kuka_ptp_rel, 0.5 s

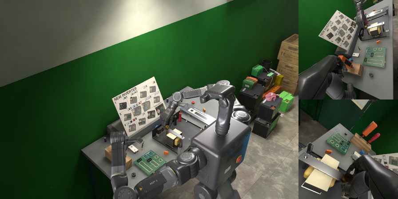R joints 91 44 -107 86 126 -52 -64, 480 -155 118, 0 0 -100, 2 100 0, 18, tips 15 24 124, 15 70 126, 6 43 74, -10 40 66, -22 39 59. L joints 79 84 -64 121 101 -66 -8, 374 297 273, 0 0 -100, -70 71 0, 20, tips 17 -22 107, 17 -72 108, 6 -43 74, -10 -40 66, -21 -39 59. Torso joints 361. Base. Camera -497 940 1375, 59 -56 -57, -69 -72 -1

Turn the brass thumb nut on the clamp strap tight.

R: PTP_REL {A1 -2.42, A2 -18.72, A3 2.93, A4 -25.60, A5 0.59, A6 -39.47, A7 -51.35}
R: GRIP(17.5)
L: PTP_REL {A1 0.23, A2 -0.01, A3 0.18, A4 0.03, A5 0.15, A6 -0.30, A7 0.12}
L: GRIP(20.9)
SET_torso({t1 -1.8})
